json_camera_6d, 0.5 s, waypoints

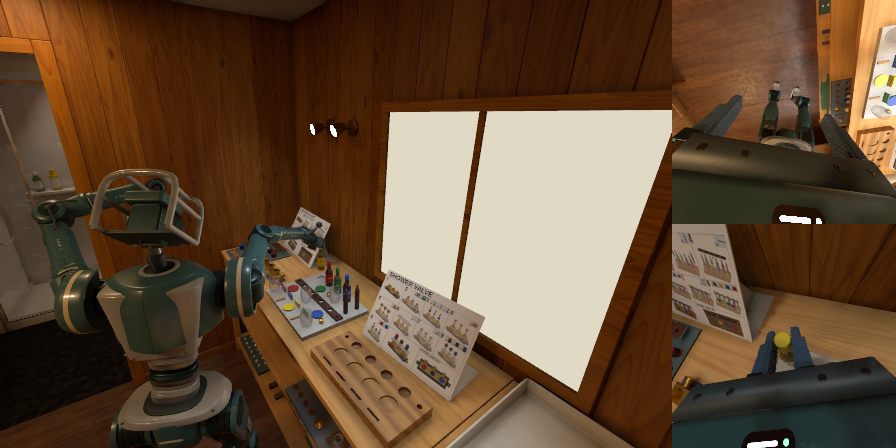R -80 124 1651, 36 37 86, 88 16 -44, 20. L -668 55 1193, 0 94 34, 99 -6 15, 110. Base. Camera 893, 0 -94 -34
{"right": {"position": [-0.080, 0.124, 1.651], "rotation": [0.301, -0.914, 0.273, 0.885, 0.161, -0.438], "gripper": 0.020}, "left": {"position": [-0.668, 0.055, 1.193], "rotation": [-0.163, -0.337, 0.927, 0.987, -0.057, 0.153], "gripper": 0.110}, "base": [0.000, 0.000, 0.000]}

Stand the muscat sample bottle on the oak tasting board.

{"right": {"position": [-0.084, 0.064, 1.568], "rotation": [0.292, -0.919, 0.266, 0.889, 0.158, -0.430], "gripper": 0.000}, "left": {"position": [-0.669, 0.055, 1.192], "rotation": [-0.163, -0.337, 0.927, 0.987, -0.058, 0.152], "gripper": 0.110}, "base": [0.000, 0.000, 0.000]}
